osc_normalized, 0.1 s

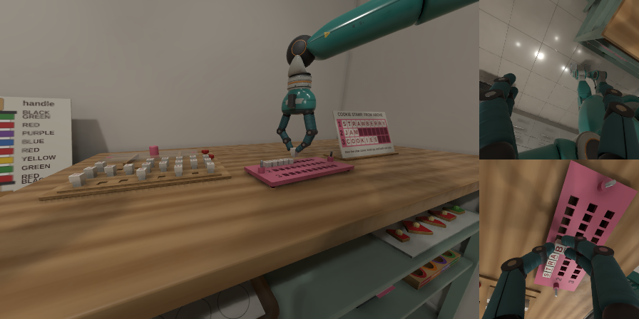R 362 -498 63, -2 1 -100, -100 -3 2, 11, tips 0 -15 145, 12 11 145, -12 15 147. L 289 332 258, 0 0 -100, 0 -100 0, 126, tips 0 75 145, 12 -74 147, -12 -74 147. Base. Head -46 14. Camera 163 -67 135, 68 -70 -24, -72 -70 0

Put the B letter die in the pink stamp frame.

[0.000, -0.001, -0.003, 0.000, -0.010, 0.000, 1.00, 0.000, 0.000, 0.000, 0.000, 0.000, 0.000, 0.000, 0.000, 0.000, 0.000, 0.000, 0.000, 0.000, 0.000, 0.000, -1.00, 0.000, 0.000, 0.000, 0.000, 0.000, 0.000, 0.000, 0.000, 0.000, 0.000, 0.000, 0.000, 0.000, 0.000]
